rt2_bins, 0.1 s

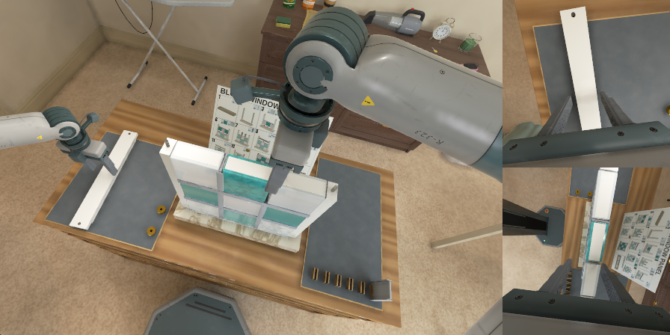R 498 -85 464, 0 1 -100, 100 2 0, 69. L 532 494 63, 0 1 -100, 8 -100 -1, 69. Base. Camera 257 -59 878, 49 5 -87, 27 -96 10

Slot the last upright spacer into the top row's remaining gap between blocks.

0 125 110 130 128 128 128 117 128 128 128 128 128 128 118 128 128 128
